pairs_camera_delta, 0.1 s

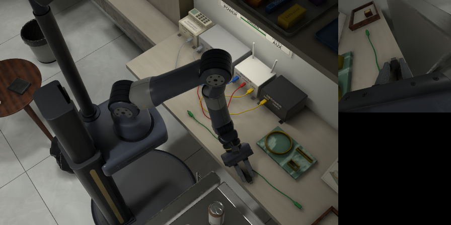R 302 247 1492, 44 89 10, -87 45 -21, 28. Camera 1418, -9 -55 -83

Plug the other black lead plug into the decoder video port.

position x=+0 y=+0 z=+0 grip=-26
